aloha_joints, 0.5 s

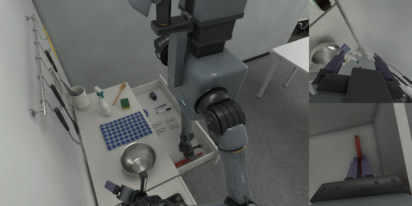R joints -23 -5 -45 47 6 -54 37, -93 -6 21, -43 -3 -90, -8 100 0, 12. L joints -4 40 9 121 -69 -7 158, 445 217 517, 47 -70 -54, 58 -22 78, 94. Torso joints 669. Base. Camera 389 550 1346, -22 -64 -73, -94 35 -2
[-0.077, 0.706, 0.154, 2.105, -1.207, -0.125, 2.761, 1.00, -0.399, -0.095, -0.789, 0.824, 0.103, -0.943, 0.641, 0.13, 0.669, 0.000, 0.000, 0.000]

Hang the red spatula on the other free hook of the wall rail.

[-0.076, 0.705, 0.153, 2.105, -1.206, -0.126, 2.761, 1.00, -0.567, 0.159, -0.905, 1.402, 0.167, -1.220, 0.558, 0.00, 0.669, 0.000, 0.000, 0.000]
